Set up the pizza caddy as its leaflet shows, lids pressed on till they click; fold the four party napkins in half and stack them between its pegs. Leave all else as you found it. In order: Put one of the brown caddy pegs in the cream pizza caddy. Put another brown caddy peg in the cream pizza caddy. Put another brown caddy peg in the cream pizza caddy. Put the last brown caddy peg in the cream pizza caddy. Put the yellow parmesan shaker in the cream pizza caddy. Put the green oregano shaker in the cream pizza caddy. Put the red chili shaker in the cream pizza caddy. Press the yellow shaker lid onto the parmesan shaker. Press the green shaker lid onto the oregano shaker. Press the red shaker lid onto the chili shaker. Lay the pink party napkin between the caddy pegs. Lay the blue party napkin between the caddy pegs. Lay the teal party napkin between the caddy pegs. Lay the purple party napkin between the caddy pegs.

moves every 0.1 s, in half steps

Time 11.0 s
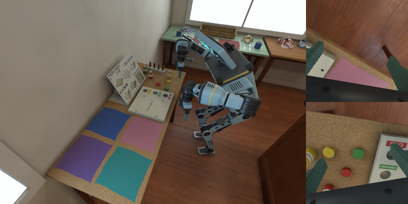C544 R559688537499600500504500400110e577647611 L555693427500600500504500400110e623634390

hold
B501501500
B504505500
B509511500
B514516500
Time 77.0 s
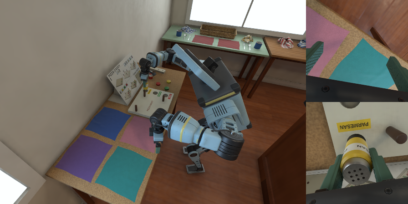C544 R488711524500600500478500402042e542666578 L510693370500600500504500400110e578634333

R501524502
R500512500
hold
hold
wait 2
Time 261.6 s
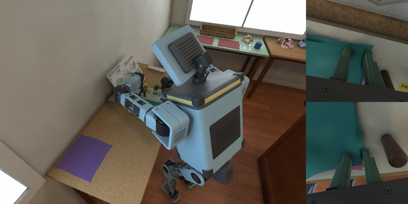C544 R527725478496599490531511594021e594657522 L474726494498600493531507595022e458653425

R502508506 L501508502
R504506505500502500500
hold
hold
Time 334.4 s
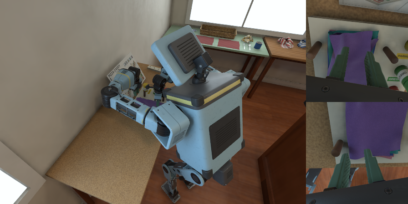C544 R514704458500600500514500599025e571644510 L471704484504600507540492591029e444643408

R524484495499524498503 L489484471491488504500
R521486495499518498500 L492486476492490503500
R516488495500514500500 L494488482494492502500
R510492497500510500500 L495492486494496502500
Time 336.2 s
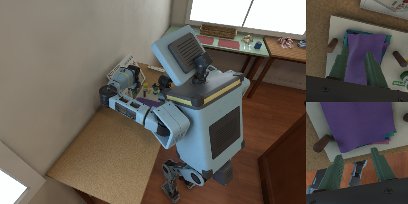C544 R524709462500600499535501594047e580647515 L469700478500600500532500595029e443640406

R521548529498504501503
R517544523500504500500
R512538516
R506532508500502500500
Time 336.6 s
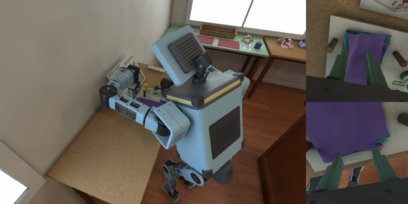C544 R527718467499600498537502593050e586653518 L469700478500600500532500595029e443640406

R502526503e503508500
R501522502
R500518500
R500516500
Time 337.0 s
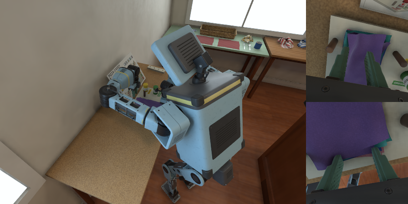C544 R527724468499600498538502593050e586655518 L469700478500600500532500595029e443640406

R500512500
hold
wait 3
L500500500
R500506500500500500503
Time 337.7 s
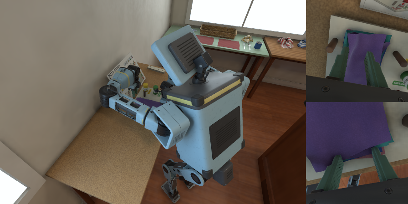C544 R527725468499600498538502593050e586655518 L469700478500600500532500595029e443640406

R499506498
R499506496499500498506
R498506494
R499506496502500499504
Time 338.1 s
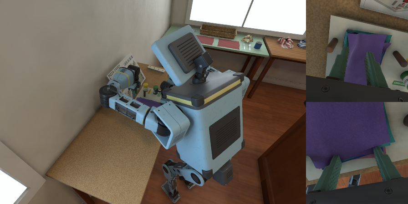C544 R527725467499600498538502593056e586656518 L469700478500600500532500595029e443640406

R499506496
R499506496
hold
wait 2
R500506497499500498504
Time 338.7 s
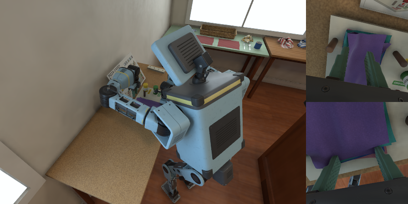C544 R527725467499600499538502593060e585656517 L469700478500600500532500595029e443640406

R499506496499500498507
R498506494
R499506496500500500504
R499506496
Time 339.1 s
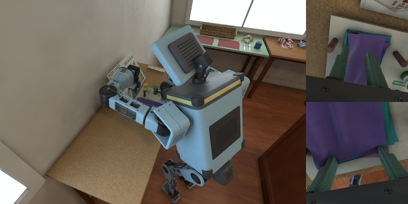C544 R526725466499600498538502593071e584656517 L469700478500600500532500595029e443640406

R499506496500498500504
R499506496
R500506497500500497500
hold
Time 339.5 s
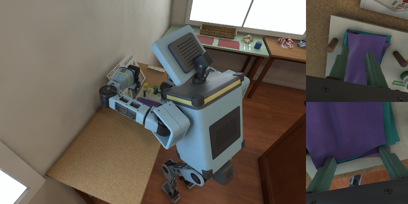C544 R526725465499600499537502593074e583656517 L469700478500600500532500595029e443640406

R499506498
hold
R500506497500500500500
hold
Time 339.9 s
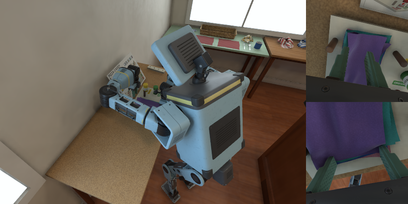C544 R526725465499600499538502593074e583656516 L469700478500600500532500595029e443640406

R500506500
hold
L501504502
L502508503
L504516505500500500494
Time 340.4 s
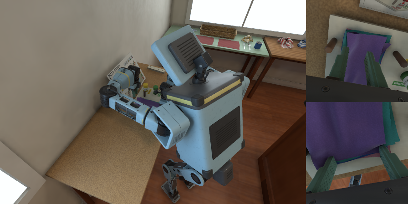C544 R526725465499600499538502593074e583656516 L469701478500600500532500595029e444640406

L508526507
L513536510500500500489
L516544515
L517548517500500500494e512520523
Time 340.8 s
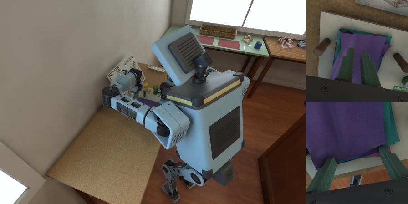C544 R526725465499600499538502593074e583656516 L472708480500600500532500595013e445644409

L518552514e511520519
L515548514501500502495e511522519
L511542512e508520511
L506536505e505518506
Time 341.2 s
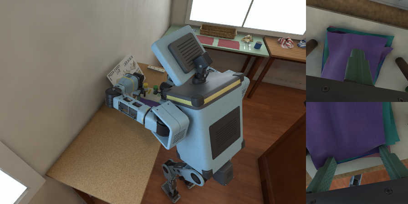C544 R526725465499600499537502593074e583656516 L475720483500600500532500595000e448649414

R500508500 L501528502e502514503
L500524500e501512502
L498518501e501508502
L500516500
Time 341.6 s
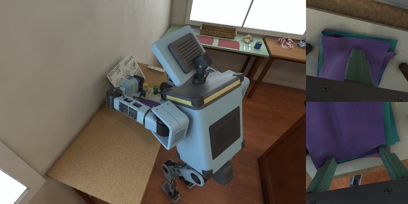C544 R526725465499600499537502593074e583656517 L475724484499600500532500595000e448651414

L500512500
L500510500
hold
hold
hold
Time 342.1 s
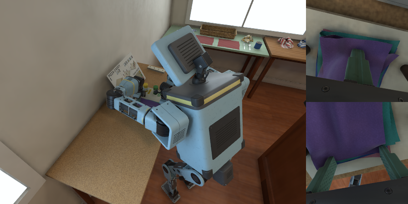C544 R526725465499600499537502593074e583656517 L475726484500600500532500595000e448652414

hold
L501502502
L504502505
L503502508
L504500509
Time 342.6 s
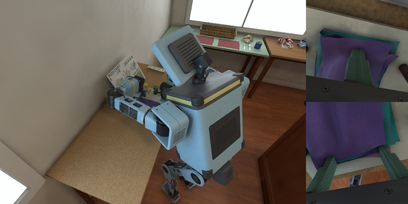C544 R526725465499600499538502593074e583656517 L476726484499600500532500595000e449653415

L506500508
L505502506
hold
hold
hold
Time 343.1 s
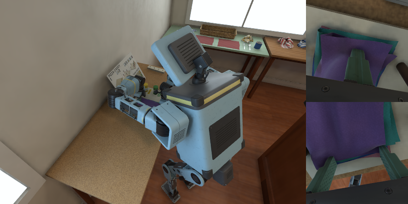C544 R526725465499600499538502593074e583656517 L477726486499600500532500595000e450653417

R500504500509500496500
R500498500517500493500
R500496500520500490500
R500494500520500490500
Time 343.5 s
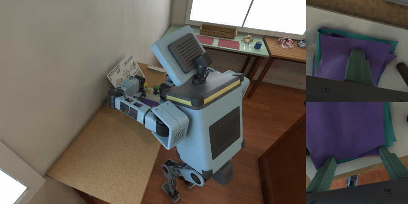C544 R526724465503600508537491592074e578654514 L477726486499600500532500595000e450653416

R500490500515500494500
R500484500
R500472500497500500500
R500460500492500503500e514474509
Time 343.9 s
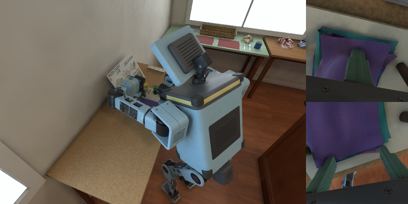C544 R526720465505599513537486592075e575651513 L477726486500600500532500595000e450653416

R500452500488500504500
R500446500485500506500
R500446500485500506500
R500450500488500504500
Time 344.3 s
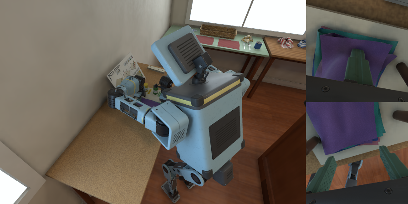C544 R526708465501600503537497593075e581646516 L477726486500600500532500595000e450653416

R498460501492500503500
R498470501
R500484500
hold
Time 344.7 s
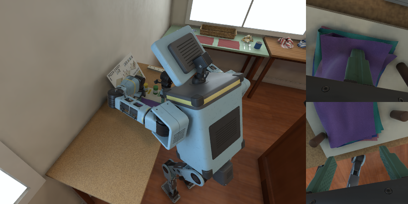C544 R526702465499600500537500593075e584643517 L477726486500600500532500595000e450653416

hold
L499502498500498500500
L496502495
L495502494502498499500
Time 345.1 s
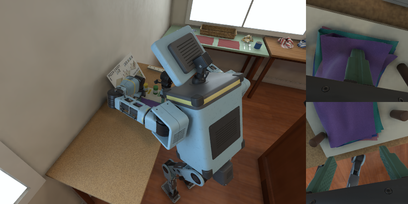C544 R526702465500600500537500593075e583643517 L476726485500600500531500595000e449653416

L495502494499496498500
L494502492499496498500
L492500493500496500500
L494492495
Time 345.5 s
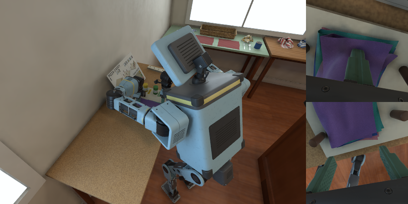C544 R526702465500600500537500593075e583643517 L475726484500600500528500596000e448653414

L498484497
L500478500
L501476502
L501478502
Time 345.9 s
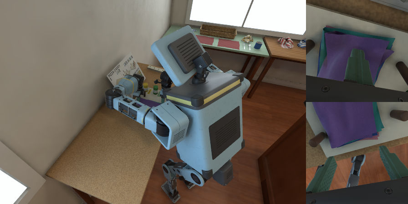C544 R526702465500600500537500593075e583643517 L475721483500600500528500596000e447651414

L500480500
L500482500
L500488500
L500494500
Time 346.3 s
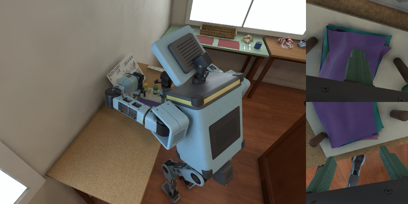C544 R526702465500600500537500593075e583643517 L475718483500600500528500596000e447649413

hold
hold
hold
R497506502
R492512506500498500504
